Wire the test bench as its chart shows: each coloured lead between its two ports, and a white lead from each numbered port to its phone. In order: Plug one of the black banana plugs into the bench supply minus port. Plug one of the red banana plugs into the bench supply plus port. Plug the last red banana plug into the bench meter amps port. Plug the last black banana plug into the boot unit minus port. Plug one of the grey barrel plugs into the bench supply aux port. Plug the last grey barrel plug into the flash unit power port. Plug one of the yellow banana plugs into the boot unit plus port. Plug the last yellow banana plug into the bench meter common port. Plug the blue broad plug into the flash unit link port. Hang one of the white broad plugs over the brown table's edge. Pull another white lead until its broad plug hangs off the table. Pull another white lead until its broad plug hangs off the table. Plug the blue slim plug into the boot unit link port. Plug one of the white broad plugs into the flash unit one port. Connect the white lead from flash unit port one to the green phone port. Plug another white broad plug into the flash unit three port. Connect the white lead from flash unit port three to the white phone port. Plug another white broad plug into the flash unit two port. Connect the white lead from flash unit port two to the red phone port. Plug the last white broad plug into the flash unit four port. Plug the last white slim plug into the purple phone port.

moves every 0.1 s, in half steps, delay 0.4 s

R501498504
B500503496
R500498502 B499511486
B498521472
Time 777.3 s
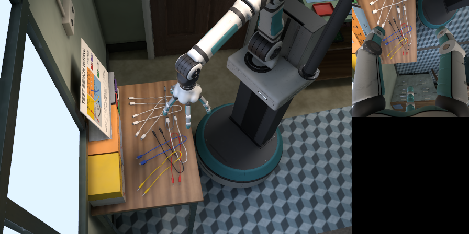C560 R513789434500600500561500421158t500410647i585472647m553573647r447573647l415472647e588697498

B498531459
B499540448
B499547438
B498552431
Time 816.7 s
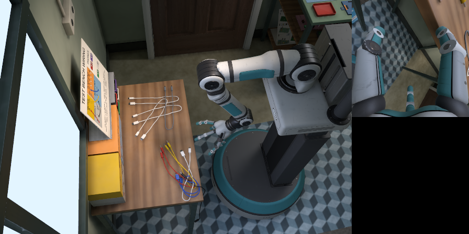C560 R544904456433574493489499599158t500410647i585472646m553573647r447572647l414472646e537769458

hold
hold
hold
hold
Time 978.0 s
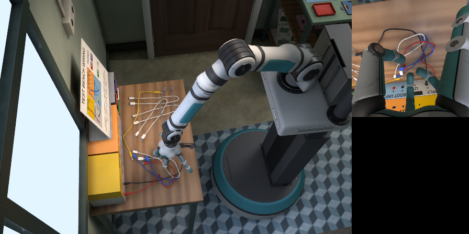C560 R494863411495600496423493436031t500471633i613463629m513517633r487517633l388464630e552716435

R502548502t500503498i498501502m498497498r502497498l502500502
R502530502t500502500i500501500m500500501r500500501l500500499
R502512500t500502499m499499499r501499499
Rt500501501i501500499m501502501r499502501
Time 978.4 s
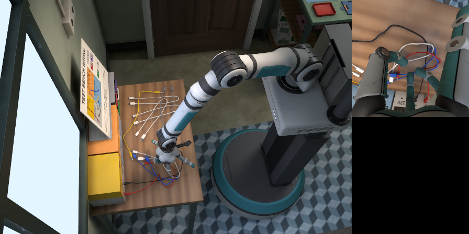C560 R493878412500600501443501418024t500479633i613463629m511515632r489515632l388464630e546730432

R502498502l496499496
Rr499501501l496499496
hold
hold
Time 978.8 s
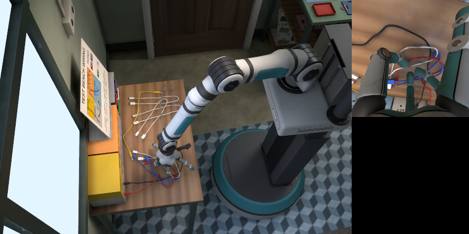C560 R493882412500600500443501418021t500480632i612464630m511514632r490514632l390464632e545734432

R500510500
R500522498
R498528498
R498530498498498502500
R500526500
R502520502
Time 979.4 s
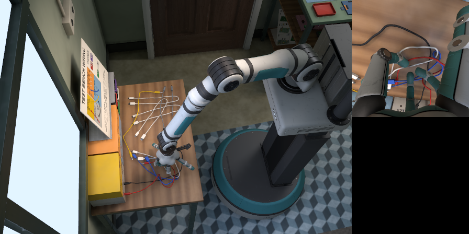C560 R493883412500600500443500418023t500481633i613464629m511516633r489515633l390465632e545735432

R502514502
R502512502
hold
hold
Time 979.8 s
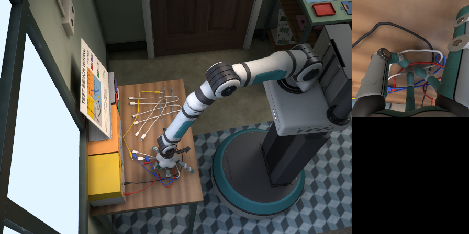C560 R492890411500600500444500417023t500481633i613464629m511516633r489515633l390465632e544741431

Rt500502500m499499500r501500501
Rt500505500m497497500r503497501
Rt500505500
Rt500505500m497497500r503497501
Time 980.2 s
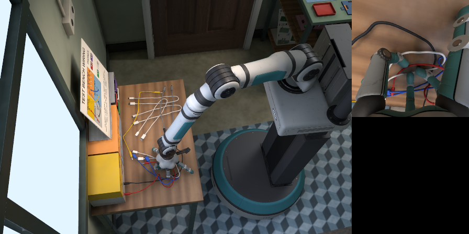C560 R492892411499600499444499417022t500481633i613464629m512515632r489515632l390465632e543743431

Rt500505500m496496500r499502501
Rt500505500
Rt500505500m497496500
Rt500505500m497496500
Rt500505500m497496500r499501501
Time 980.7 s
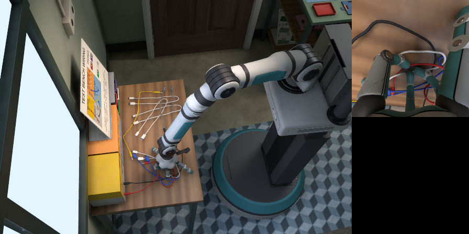C560 R492892411499600499444499417014t500486633i613464629m510512633r491512632l390465632e543743431

Rt500505499m496495500
Rt500506499m496494501
Rt500506499m499499498
Rt500505496i499500501m497496496r501498500l497499497
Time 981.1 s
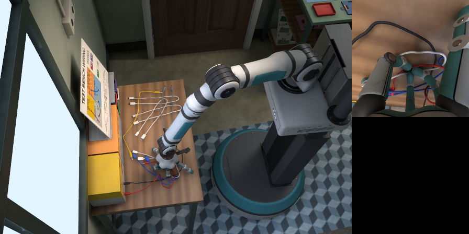C560 R492892411499600499444499417008t500492633i613464629m506509633r490514631l390465632e543743431

Rt500510491i495501504m493492492r505494496l500499500
Rt500513486i494502505m490486488r507490492l503501502
Rt500514486i494502505m490486488r507491493l505501504
Ri494502505l506502505
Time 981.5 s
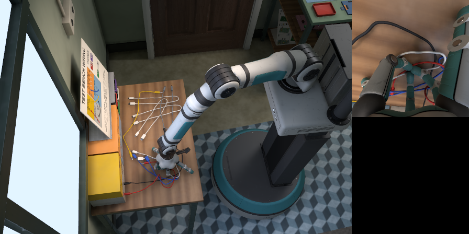C560 R492892411499600500444499417006t500495635i613464629m506508635r490514632l390465632e543743431

Ri494502505l506502505
Ri494502505
Ri494502505l506502504
hold
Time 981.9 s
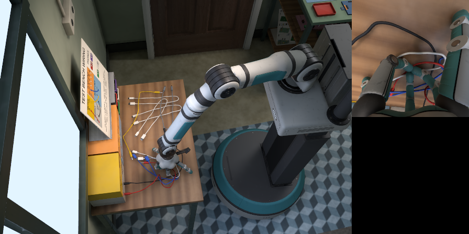C560 R492892411499600500444499417000t500496634i607465634m505507634r493507628l393465635e543743431

R502500500i494502505m490486488
R504490500500502500500l506502504
R506476503500508500500l506502504
R512458501500528500500l506502504
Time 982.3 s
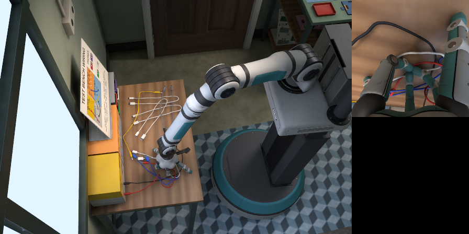C560 R492892411500600500444500417000t500496634i606466636m505507634r493506628l395466636e543743431

R518444500500548500500l507502504
R522438499500554500500l507502504
R527436497500552500500
R527434493500546500500l504501502
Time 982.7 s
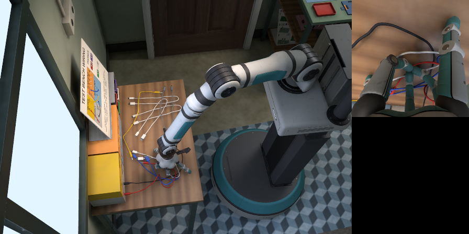C560 R493890411500600500442500419000t500496634i600468640m505507634r493506628l400468639e544741431

R527432491500540500500l503501501
R528430489500536498500
R530430488500532498500l502501501
R530432486500530500500
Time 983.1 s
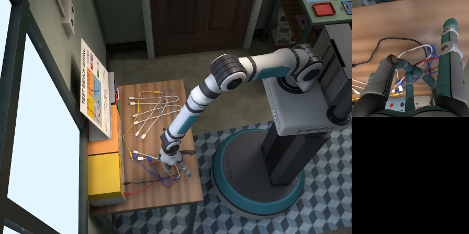C560 R497877411500600500416500446000t500496634i599468641m505507634r493506628l407470643e548728431

R528436487500530500500
R521450491498524500500
R515466496498516500500
R506482499
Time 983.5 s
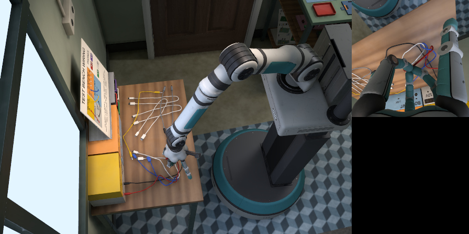C560 R503862408500600501404500472000t500496634i599468641m506507634r493506628l410471645e554714431

hold
hold
R502498502
R502498502500500500500
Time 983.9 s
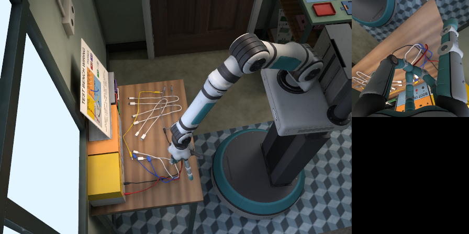C560 R508851405499600500400499490000t500496634i599468641m506507634r493506628l411471645e561705431

hold
R502498502
hold
hold
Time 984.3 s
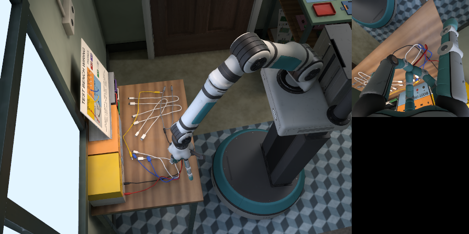C560 R508851405500600500400500490000t500496634i599468641m506507634r493506628l411471645e561705431

hold
R508500501500512500500
R516502500500526500500
R529506498500548500500
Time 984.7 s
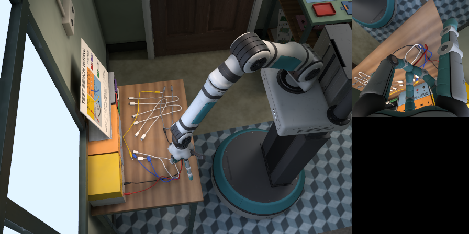C560 R508851405500600500400500490000t500496634i599468641m506507634r493506628l411471645e561705431

R539512497500570500500
R549516496500586500500
R551516494500594500500
R553518495498598500500
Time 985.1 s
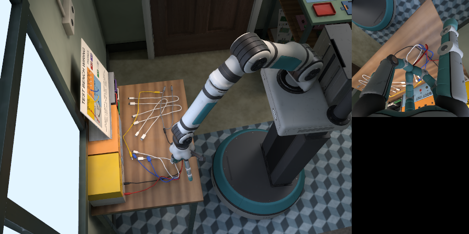C560 R510852405500600500400500504000t500496634i599468641m506507634r493506628l411471645e562705431

R555522495498596502500
R557534497493592505500
R557546497491586509500
R555568499484568514500
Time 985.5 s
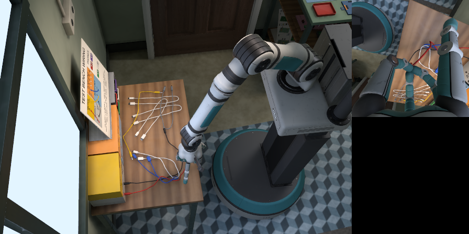C560 R520856404500600500424500565000t500496634i599468641m506507634r493506628l411471645e564704428

R553590498479546522500
R542586501483526524500
R528560501495508526500
R518544502503498527500
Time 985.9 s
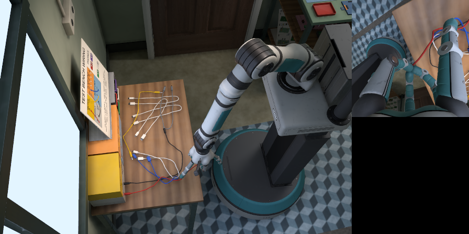C560 R530863403496600497474501596000t500496634i599468641m506507635r493506628l411471645e565705424

R516544502510496533500
R516548502512494546500
R512546503509494554500
R508540503503496555500m489486488
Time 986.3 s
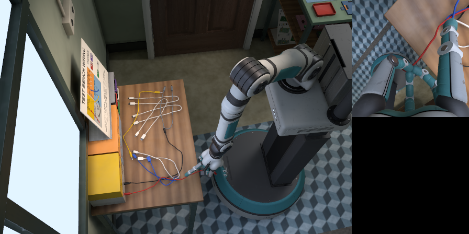C560 R538881402475596490495509599000t500496634i599468641m506507635r493506628l411471645e562720413

R504530502496498546500
R504518502496498532500
R502508502498498516500
Rt500514486
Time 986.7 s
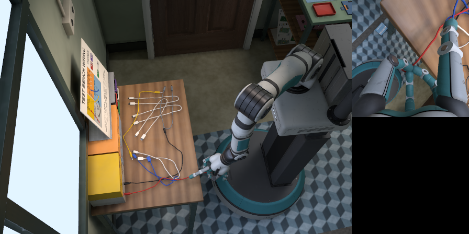C560 R540890402449586495490500600000t500496634i599468641m506507635r493506628l411471645e566734400

R502500500500500502500
hold
R502498502
hold
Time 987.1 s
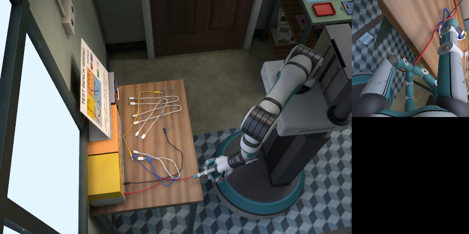C560 R540894402430571492489500599000t500496634i599468641m506506635r493506628l411471645e572750392

Rt500514487i502499499m489487488
Rt500506491i504498497m493493491r502501499l493498496
Rt500493498i507497495m501503496r498506503l483494489
Rt500485499i511496491m505509498r496509505
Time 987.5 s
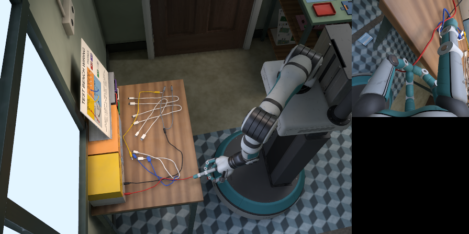C560 R540894402430571492489500599000t500496634i599468641m506506635r493506628l411471645e572750392

Rt500485500i509497492m505510499r496509505l485495490
Rl491497493
Rt500497500m502503500l493498494
Ri502499498
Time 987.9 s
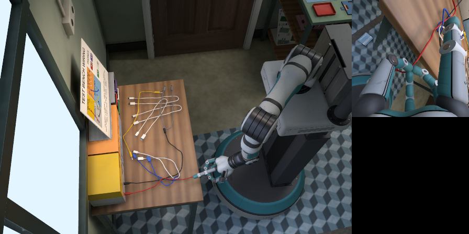C560 R540894402430571492489500599001t500494633i602467639m506507634r493507628l405469642e572750392

Rl498499498
hold
hold
Rl496499496
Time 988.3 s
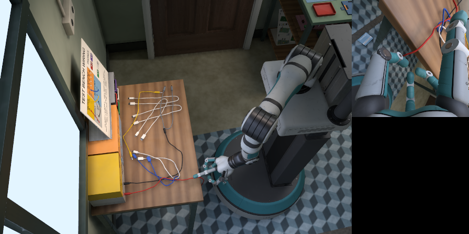C560 R540894402430571492489500599023t500480633i607465634m511516633r489515633l391465633e572750392

Ri507498493
Rt500496503i506499495m502503503r498503503l498500498
Rt500480513i498501501m512516513r488516513l505502504
Rt500457517i486505509m527537517r473537517l514505509
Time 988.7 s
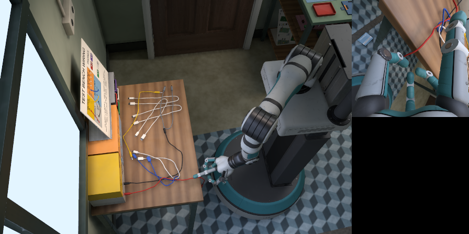C560 R540894402430571492489500599023t500481633i607465635m511516632r489516633l391464633e572750392

Rt500443511i478507513m536550511r464550511l519506511
Rt500453503i481506511l516505508
Rt500469497m519526496r481526496l507502502
Rt500485497l501500499
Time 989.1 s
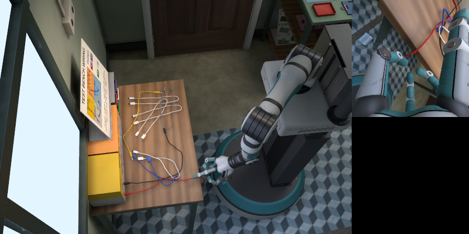C560 R540894402430571492489500599043t500470641i608465634m517524640r483524641l395466636e572750392

Rl499500498
Rt500498499
Rm501501500
hold
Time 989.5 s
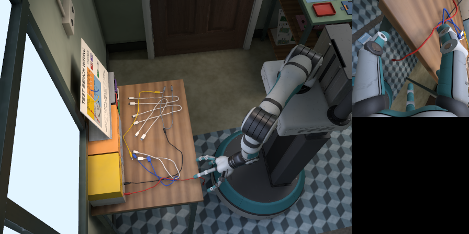C560 R540894402430571492489500599151t500417648i588471646m548567648r451567649l415473649e572750392

hold
hold
R514490502t500504500i496501500m498496500r502497500l503501500
R528484503502498500500t500508500i493502500m496494500r504494500l507502500
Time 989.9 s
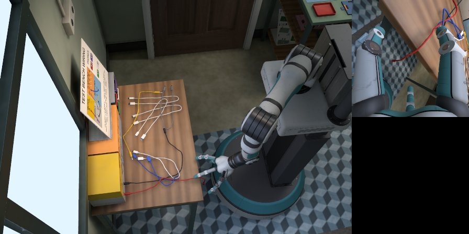C560 R540894402430571492489500599158t500410647i586472647m552573646r447572647l415472647e572750392

R546480506514484500500t500510500i490503500m494492500r506492500l509503500
R551482508530466500500t500511500i490503500m494491500r506492500l510503500
R537498507548448502500t500508500i490503500m493491500r506492500l510503500
R515516506560434501500t500506500i490503500m493491500r506491500l510503500
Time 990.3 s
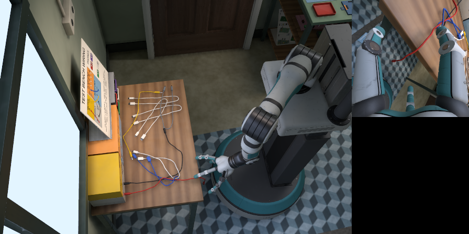C560 R542893402430571492489499599158t500412647i584473647m552571647r449571647l416473647e574749390

R505526505564426500500t500505500i490503500m493491500r506491500l509503500
R503526504564424500500t500505500i490503500m493491500r506491500l509503500
R505524505562424502500t500506500i490504500m493491500r507491500l509503500
R505524505562422502500t500507500i490504500m493490500r507491500l509503500
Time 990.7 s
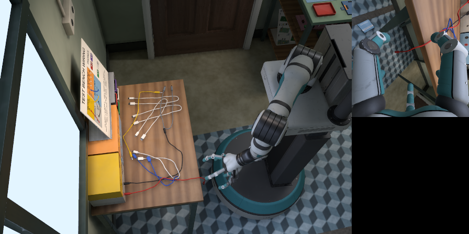C560 R550892403432573491460473587134t500425647i571477647m544560647r456561647l429477647e579748387

R505526505560422501500t500508500i490504500m493490500r507491500l510503500
R505526505560422503500t500509500i489503500m493490500r507491500l510503500
R505524505558420503500t500509500i489503500m493490500r507490500l511503500
R506524503558420503500t500509500i489503500m493490500r507490500l511504500
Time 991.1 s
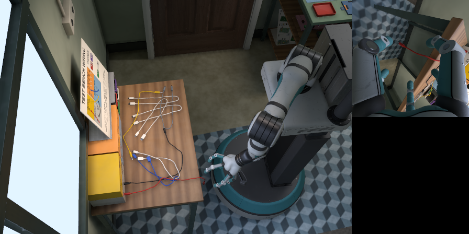C560 R551898404436576490425442531112t500431647i560481647m536550647r463550647l439480647e576752389

R505526505556418505500t500509500i489504500m493490500r507490500l511504500
R505526505556418505500t500509500i488504500m493490500r507490500l511504500
R505524505554418505500t500510500i488504500m493490500r507490500l512504500
R503524504550422506500t500511500i488504500m494491500r507490500l512504500
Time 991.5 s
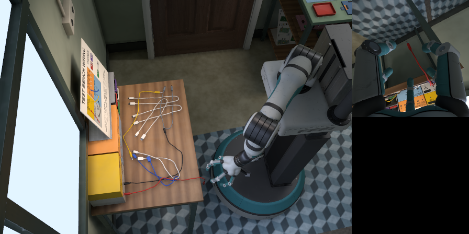C560 R552903405440579488427440466090t500441647i549484647m529540647r470541647l449483647e574755390

R486528502540438505500t500512500i494502500m497496500r504495500l512504500
R468532500528456503500t500512499i494502499m497497499r503496499l507502499
R464528500514478502500t500511500i496501499m498498500l505501499
R470518498t500503500m498498499r502498499l503501499
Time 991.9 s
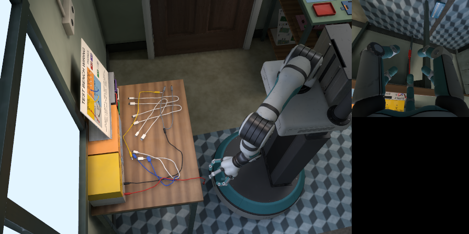C560 R553909405445582487469465411064t500452647i536488647m521528647r478530647l462488647e571760392

R484508500t500505498i488504496m493491496r507490496l511504496
R496500501500500500500t500501500i499500500m500499500r500499500l501500500
Rt500504501m501501501r499501501
Rt500502501
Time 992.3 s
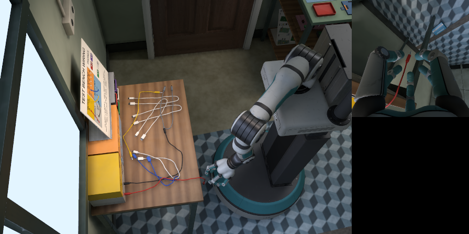C560 R548916405447584486503486401045t500466646i528491647m517523646r483524647l472491647e566764397

Rt500503498i496502498m498497498r503497498l504501498
Rt500502499i501500500m501501500r500501500l499500500
Rt500501500
hold
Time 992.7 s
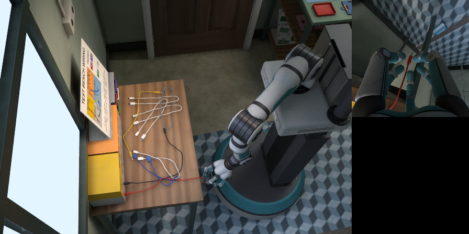C560 R545917405447584486503486401038t500470646i524492646m514520646r485520646l476492646e564765398

R500500500
R492506497
R485514494500498500500
R477522491502498500500
R475524489502498500500
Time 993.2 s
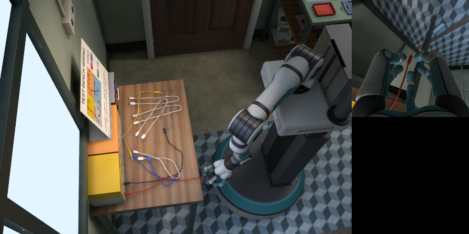C560 R545917405447584486503486401038t500472646i525492646m516522646r484522646l475492646e564765398

R477522491502498500500
R481518494502498500500
R490510497
hold
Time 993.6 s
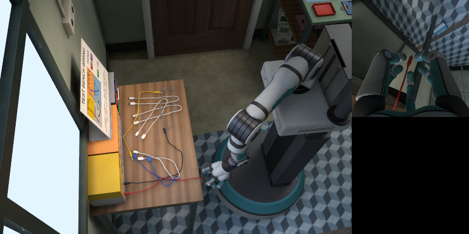C560 R542920403447584487504487401039t500473646i526492646m516522646r484522646l474492646e563767399

hold
hold
hold
R500496502t500503500i498501500m498498500r501498500l503501500
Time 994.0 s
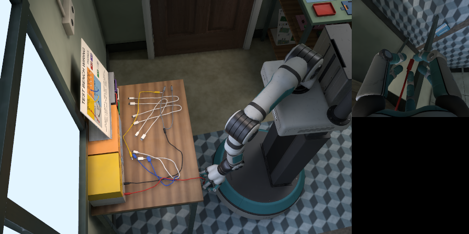C560 R538925401447584487505488401039t500473646i526492646m516522646r484522646l474492646e562771401

Rt500504500i496501500m497497500r502497500l504501500
Rt500504500
Rt500504500i496501500m498496500r502496500l504501500
Rt500504500i496501500m498496500r502497500l504501500
Rt500504500i496501500m498496500r502497500l504502500
Rt500504500i496501500m497496500r503497500l504502500
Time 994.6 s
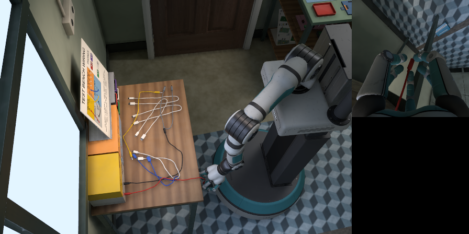C560 R538924401447584487505488401033t500476646i523492646m514520646r486520646l477493646e562771401

Rt500504500i496501500m497496500r503497500l504502500
Rt500504500i496502500m497496500r503496500l505501500
Rt500504500i496502500m497496500r503496500l505501500
Rt500504500i496502500m497496500r503496500l505501500
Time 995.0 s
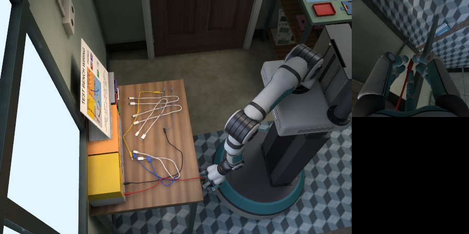C560 R538924401447584487505488401025t500480646i519493646m512516646r487517646l481494646e562771401

Rt500504500i495501500m497496500r503496500l505502500
Rt500504500i495501500m497496500r503496500l505502500
Rt500504501i499500500m496496500r503495500l501500500
Rt500502499i496501498m497497498r502497498l505501498
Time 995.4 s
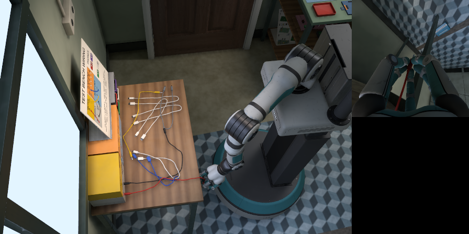C560 R538924401447584487505488401014t500486646i515495647m509511647r491513647l486495647e562771401

Rt500506495i489504493m493491492r506491493l512504492
Rt500511492i483505490m490486488r510486489l518506488
Rt500513492i483506489m489485487r511485488l519507487
Rt500512493r510487489
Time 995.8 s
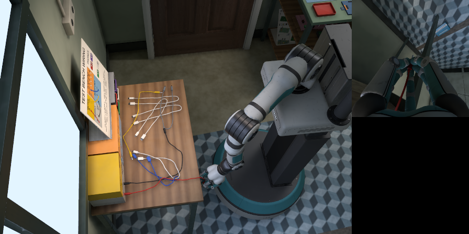C560 R538924401447584487505488401009t500488648i513496648m507510648r492511648l487496648e562771401

R502496500r510487490
R502484500498504500500m489486489
R504470502496508498500l517506489
R506442503492514497500
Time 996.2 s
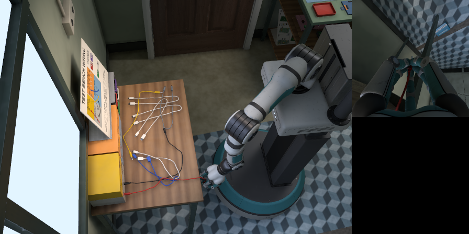C560 R538924401447584487505488401006t500489646i511496646m507508646r494509646l490497646e562771401

R508414501488520499500
R510394501484524498500
R512384503482528498500
R506378503476534499500
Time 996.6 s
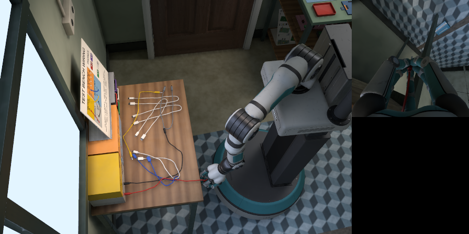C560 R538920401448584488501486401006t500489646i511497646m507508646r494509646l490497646e562767401

R496382500470542500500
R470404494459558503500
R447430489449570504500
R431452487441576505500
